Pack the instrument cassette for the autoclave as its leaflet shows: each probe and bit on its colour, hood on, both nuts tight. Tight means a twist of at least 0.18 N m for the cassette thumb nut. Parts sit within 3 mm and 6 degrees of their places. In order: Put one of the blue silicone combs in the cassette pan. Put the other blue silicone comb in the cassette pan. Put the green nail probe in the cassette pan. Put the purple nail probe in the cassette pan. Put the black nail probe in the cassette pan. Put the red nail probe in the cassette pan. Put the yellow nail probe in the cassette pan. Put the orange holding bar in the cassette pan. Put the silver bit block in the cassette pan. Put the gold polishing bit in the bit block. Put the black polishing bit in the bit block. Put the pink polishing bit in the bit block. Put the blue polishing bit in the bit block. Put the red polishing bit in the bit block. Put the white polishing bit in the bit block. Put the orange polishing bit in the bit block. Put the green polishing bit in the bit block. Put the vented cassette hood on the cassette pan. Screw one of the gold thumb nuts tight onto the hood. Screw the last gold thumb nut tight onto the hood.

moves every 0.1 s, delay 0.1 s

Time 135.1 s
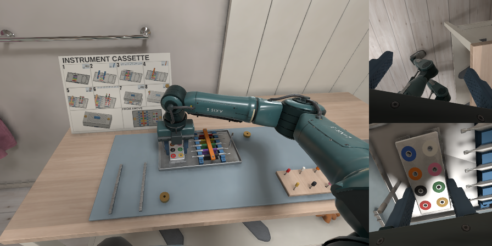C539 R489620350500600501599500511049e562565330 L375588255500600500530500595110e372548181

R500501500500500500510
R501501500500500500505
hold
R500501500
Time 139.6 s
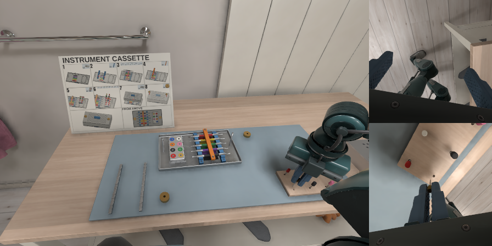C539 R571608317501600500581500441006e624534271 L375588255500600500530500595110e372548181

R447491519501486499500
R442494520501484499500
R440496521502483499500
R440497521502482500500
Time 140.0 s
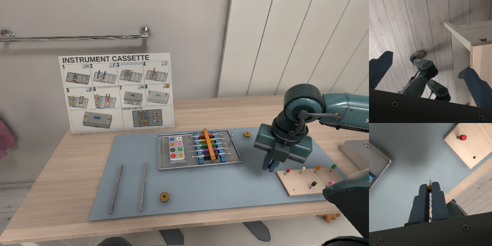C539 R548604325502600502592499460006e614548298 L375588255500600500530500595110e372548181

R441497521502482500500e454521554
R441496521502481500500
R440496521503482500500
R440498520503483500500
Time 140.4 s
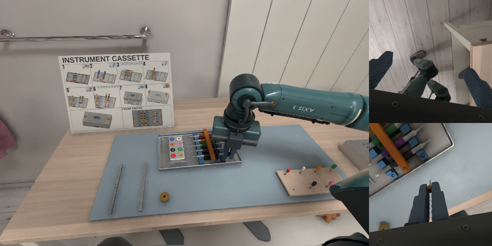C539 R522602334501600505599499487006e592556320 L375588255500600500530500595110e372548181

R443500519502485500500
R449504518501488501500
R460509514501491501500
R475513509502494501500
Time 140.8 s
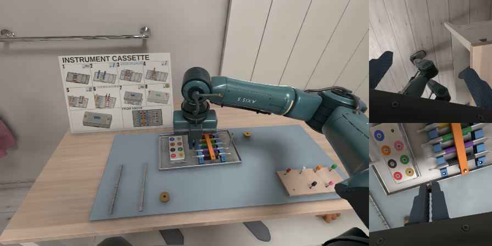C539 R498603342500600508600499507006e571559329 L375588255500600500530500595110e373548181

R488512504501497501500
R496507502
hold
hold
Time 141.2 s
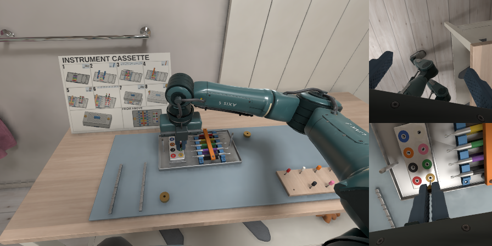C539 R493607344499600509599500511006e568561330 L375588255500600500530500595110e372548181

hold
hold
R500503500
R500505500499500500500
R500506500
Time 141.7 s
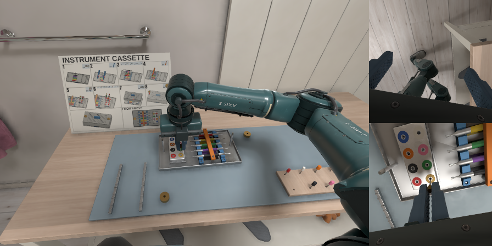C539 R493608344499600508599500511006e568561330 L375588255500600500530500595110e372548181

R500507500
R500511500
R500514500
R500510500
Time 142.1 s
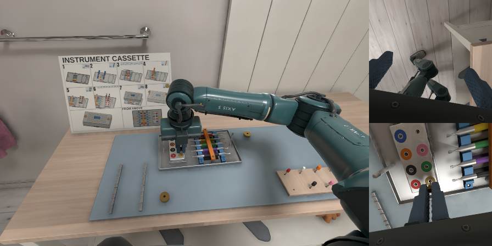C539 R493613344499600508599500511006e568563329 L375588255500600500530500595110e372548181

R500504500
hold
hold
R500500500500499500510
R500500500500500500506
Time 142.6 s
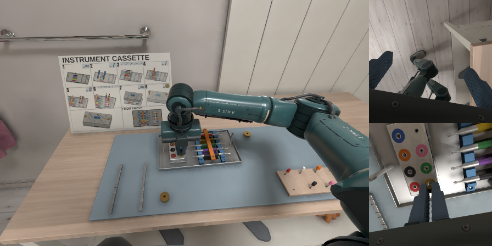C539 R493614344499600508599500512008e568564329 L375588255500600500530500595110e372548181

hold
hold
R500496500
R500488500
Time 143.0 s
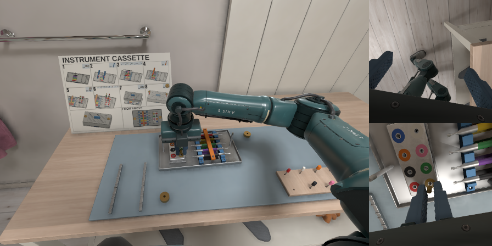C539 R493613344499600508599500511012e568563329 L375588255500600500530500595110e372548181

R508482498500501500509
R522479495499502499500
R540481492499505500500
R555488488499507500500
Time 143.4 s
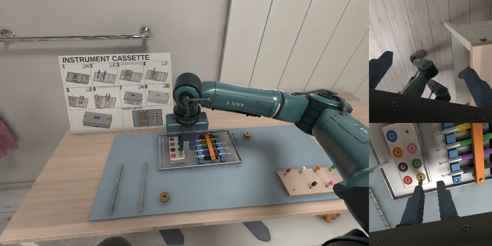C539 R503605342500600507600500508021e577559327 L375588255500600500530500595110e373548181

R564494486499509500500e560486471
R566496486499510500500
R567497485499511500500
R568498485498511500500
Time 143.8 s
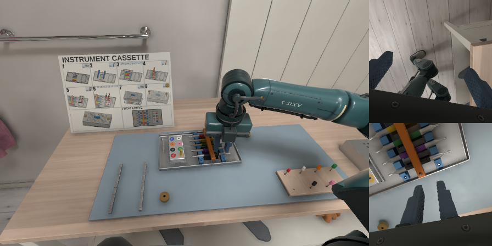C539 R531602336500600507600500493021e603553311 L375587255500600500530500595110e372548181

R567499484498511500500
R567498483499512500500
R566497481499513499500
R565498478498513500500
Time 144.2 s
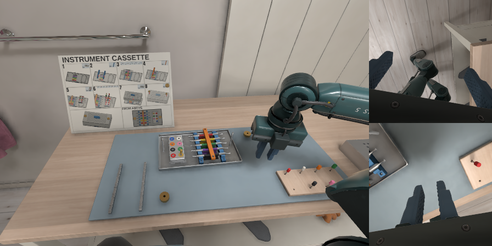C539 R560601329501600505597500475021e621541283 L375587255500600500530500595110e372548181

R563498475498512500500e514470431
R564497473499513500500e506473430
R537498484499512500500
R491501505499512500500
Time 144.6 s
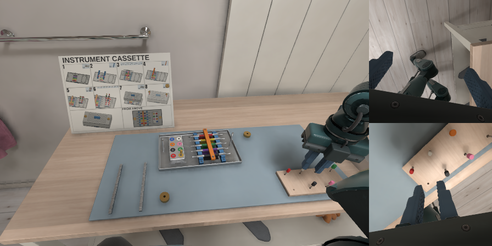C539 R584601320501600503590501457021e625530258 L375588255500600500530500595110e372548181

R467502518498511500500
R474502514498510500500
R501502499499509500500
R529505484500508500500
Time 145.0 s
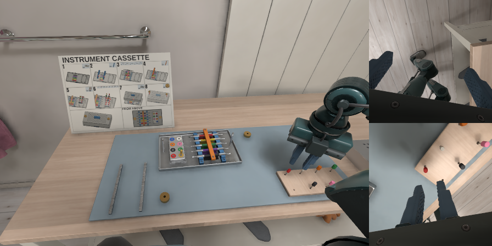C539 R576602323501600500583499444021e625534268 L375588255500600500530500595110e373548180

R538510480500506501500
R528514485500504501500
R515513493500502500500
hold
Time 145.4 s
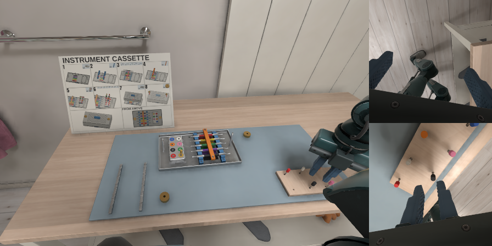C539 R588607317500600500579500438021e625528256 L375588255500600500530500595110e372548181

R501501499
hold
hold
R500510500e501505502
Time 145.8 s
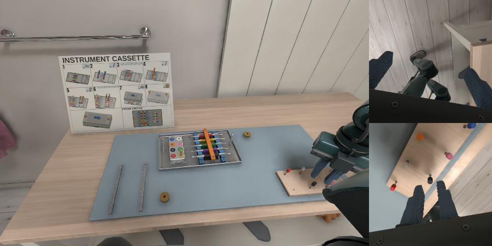C539 R588607317500600500579500438021e625528256 L375588255500600500530500595110e372548181

R499519500
R499520500
R500517500500500500479
R500510500
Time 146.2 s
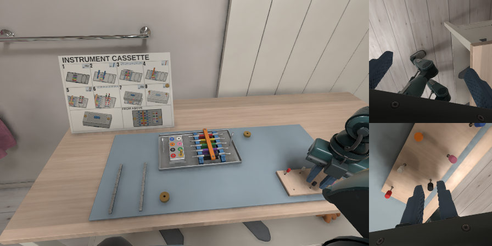C539 R588615317500600500579500438021e625529259 L375588255500600500530500595110e372548181

hold
hold
hold
hold
R500498500
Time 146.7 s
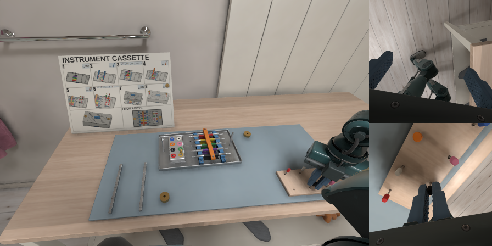C539 R588616317500600500579500438008e625529259 L375588255500600500530500595110e372548181

R500492500
R498486501
R488480504500498500500
R475478508500495500500
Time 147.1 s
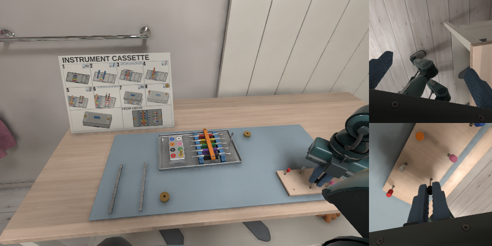C539 R586610318500600500579500439008e625529258 L375588255500600500530500595110e372548181

R458482514500492500500
R445488518500490500500
R439492521500488500500
R437495521500486500500
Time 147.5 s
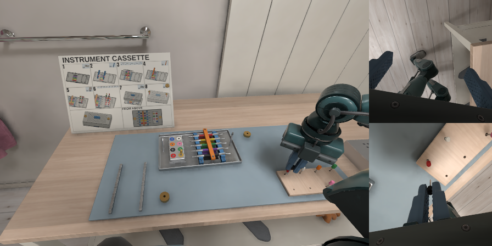C539 R564604325500600501587500452008e623538279 L375588255500600500530500595110e372548181

R436496521500485500500
R437495521500485500500e461529566
R436495521500484500500e454524561
R436495521501484500500e450519554
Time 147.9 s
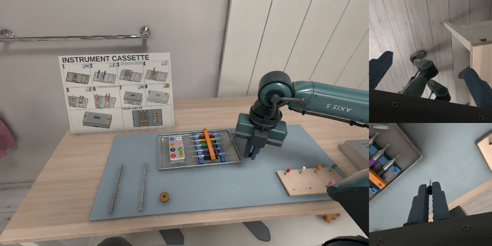C539 R536602334501600500596499473008e606551308 L375588255500600500530500595110e372548181

R436496521501484501500e445514547
R436495521501484501500
R437496520501485500500
R438498520501487500500
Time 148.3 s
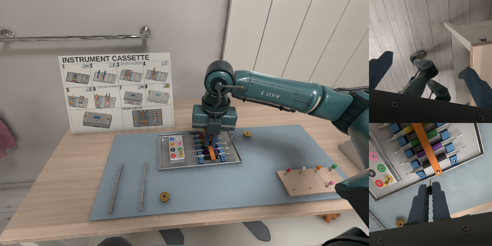C539 R509600343501600501600499496008e581556326 L375588255500600500530500595110e372548181

R442504519501489501500
R451511517501491501500
R468518512501493501500
R483520506500496501500
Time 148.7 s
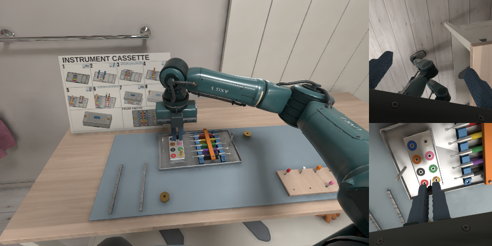C539 R488603350501600502599499510008e560558332 L375588255500600500530500595110e373548181

R494514502
hold
hold
hold
hold
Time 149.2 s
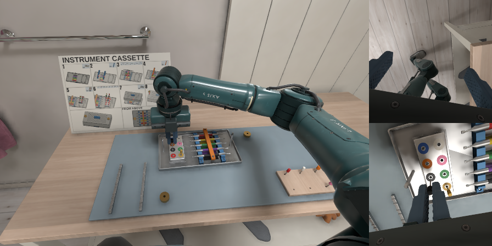C539 R486607350500600502599500512008e559560332 L375588255500600500530500595110e372548181

R500503501
R500505502499499499500
R500506501
R500507500
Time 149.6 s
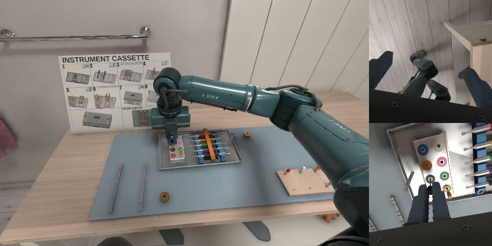C539 R486609351501600501599499512008e558560332 L375588255500600500530500595110e372548181

R500512500
R500515500
R501510500
hold
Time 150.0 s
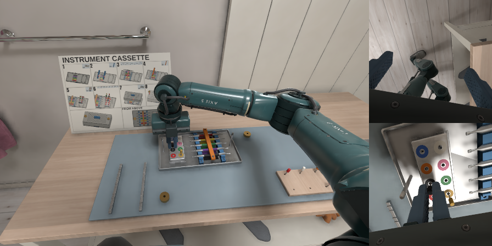C539 R486613350501600500599499512008e559562331 L375588255500600500530500595110e372548181

hold
R500500501500500500510
R500500501500500500506
R500500500
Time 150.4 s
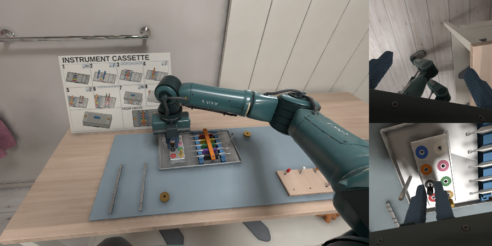C539 R486614351500600501599500512014e559562331 L375588255500600500530500595110e372548181

hold
R500496500
R500489500
R507482497
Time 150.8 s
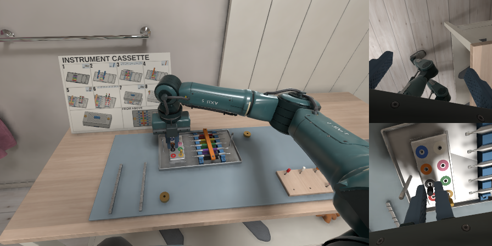C539 R486611351500600501599500512014e559561331 L375588255500600500530500595110e372548181

R521478493
R537481488
R552487483
R561492479
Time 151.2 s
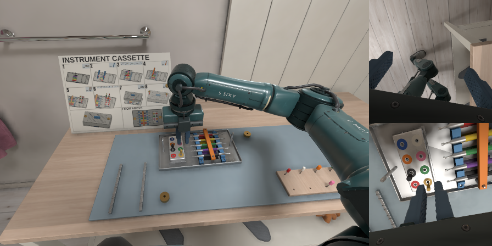C539 R501603346500600501599500512014e574558328 L375588255500600500530500595110e373548181

R564496478
R562500479
R558504480
R546509485
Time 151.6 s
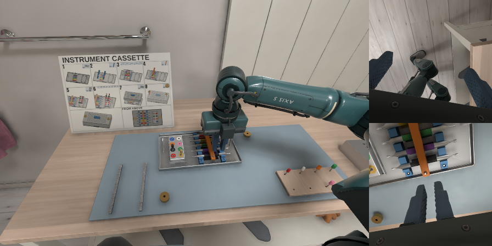C539 R528603337500600501599500512014e599554314 L375588255500600500530500595110e372548181

R530515490
R515514495
R505507498
hold
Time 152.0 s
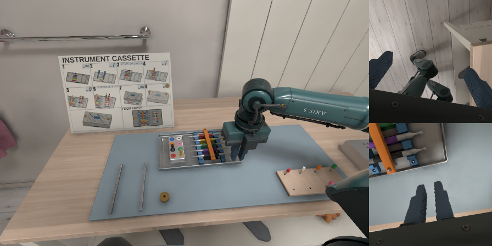C539 R536608334500600501599500512014e607553307 L375588255500600500530500595110e372548181

R500500500
hold
B499497500
B497491499
B495483499
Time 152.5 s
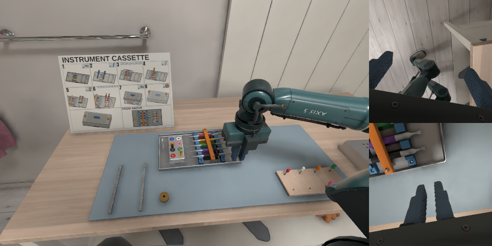C539 R537608334501600500599499512014e607553307 L376588255500600500530500595110e373548181

B493477499
B493475499
B494479499
B496487499
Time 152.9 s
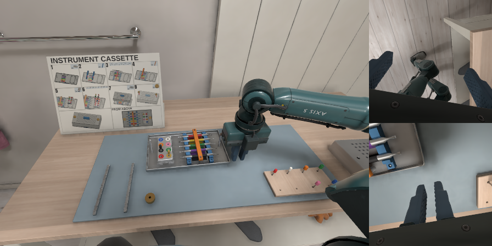C539 R536608334500600500599500512014e606553307 L375587255500600500530500595110e372548181

hold
hold
hold
hold
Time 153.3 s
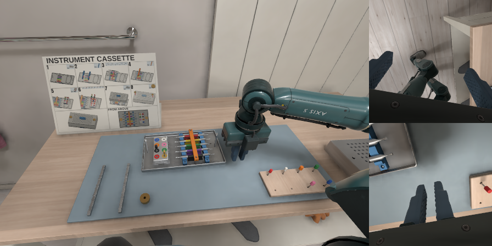C539 R536608334500600500599500512014e607553307 L375588255500600500530500595110e373548181

hold
hold
R506492498500503500507
R516485495500507500500
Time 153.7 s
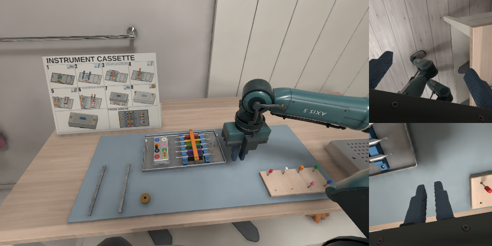C539 R537606334500600500599500511015e607552306 L375588255500600500530500595110e373548181

R530485490500512500500
R542489486500517500500
R551493483500522500500
R555496482500526501500
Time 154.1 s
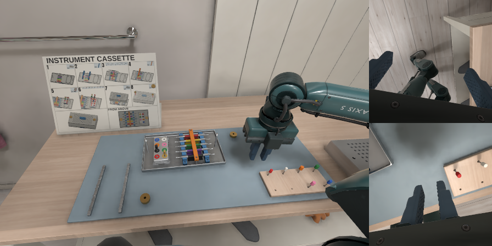C539 R554601328500600501599500486021e619544290 L375588255500600500530500595110e372548181

R557499481499528501500
R555501481499527500500
R551504483500523499500e505479449
R544508486500517500500
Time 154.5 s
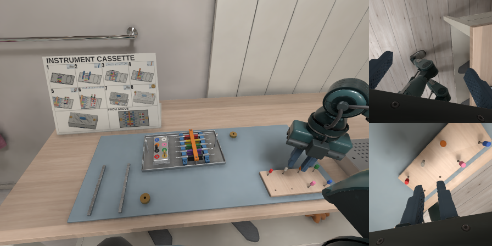C539 R578602320500600500586500449021e625531264 L375588255500600500530500595110e372548181

R530512491500511500500
R517514494500507500500
R507509498
R502503500500501499500
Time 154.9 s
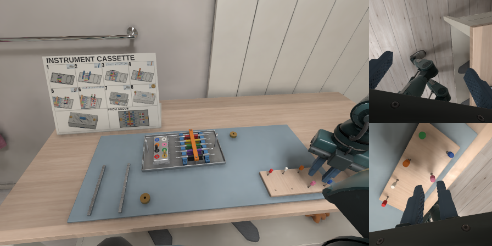C539 R587607318499600500579501439021e625528256 L375588255500600500530500595110e372548181

hold
hold
hold
hold
R500510499
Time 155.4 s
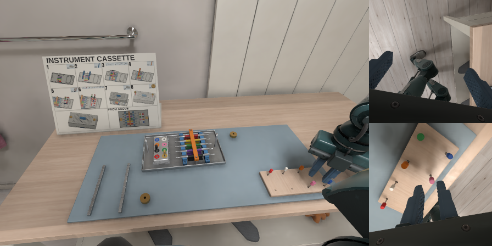C539 R587607318500600500579500439021e625528257 L375588255500600500530500595110e372548181

R500519499
R500521500
R500517500500500500479
R500509500
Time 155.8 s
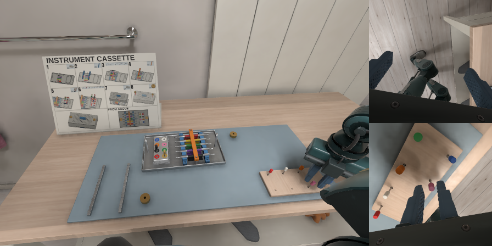C539 R587615317500600500579500439021e625529260 L375588255500600500530500595110e372548181

hold
R500500500
hold
hold
R500499500
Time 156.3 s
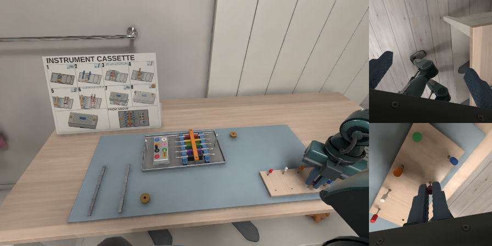C539 R587615317500600500579500439008e625529260 L375588255500600500530500595110e372548181

R500493500
R499485501
R492478503500498500500
R482474506500496500500e501507505
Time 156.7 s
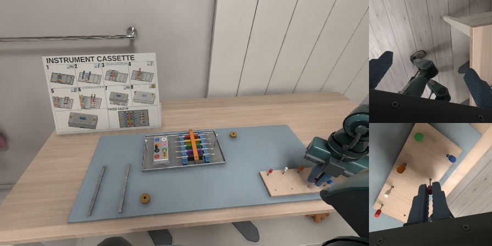C539 R586610318500600500580500440008e625528259 L375588255500600500530500595110e372548181

R466476512500494500500e500516525
R451482518500491500500
R443489521499489501500
R440494522499489501500
